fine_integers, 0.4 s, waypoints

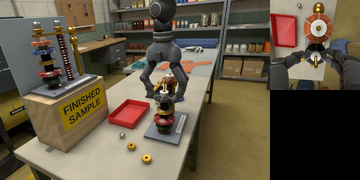R 523 -493 1053, 0 0 -100, -93 36 0, 65, tips 0 -44 176, 15 43 178, -15 43 178. Base. Camera 560 31 1306, 11 -91 -41, -99 -8 -8
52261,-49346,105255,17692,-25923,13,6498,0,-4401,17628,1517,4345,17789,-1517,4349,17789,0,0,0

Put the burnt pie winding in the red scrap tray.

52592,-49617,114280,18045,-25724,38,4999,0,-2931,17343,1517,3169,17603,-1517,3173,17603,4,3,0
